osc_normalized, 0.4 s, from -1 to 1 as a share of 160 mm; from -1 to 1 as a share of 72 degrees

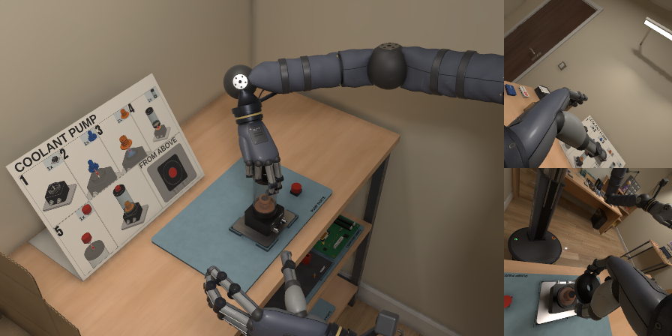R 593 -198 1011, 0 1 -100, -59 80 1, 59, tips 15 9 124, 24 84 126, 6 83 125, -10 40 66, -21 39 60. L 532 206 1227, 60 -79 11, -77 -61 -19, 96, tips 15 12 123, 21 -106 124, 4 -106 125, -13 -107 122, -28 -104 102. Camera 426 673 1860, 16 -72 -68, -97 -23 0

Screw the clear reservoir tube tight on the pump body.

[-0.003, -0.004, 0.006, -0.001, 0.000, 0.184, -0.09, 0.002, -0.021, 0.000, 0.000, -0.032, 0.000, 0.000, -0.034, 0.000, 0.000, 0.000, 0.000, 0.000, 0.000, 0.000, 0.000, 0.000, 0.000, 0.000, 0.000, 0.000, -1.00, 0.000, 0.000, 0.000, 0.000, 0.000, 0.000, 0.000, 0.000, 0.000, 0.000, 0.000, 0.000, 0.000, 0.000, 0.000]
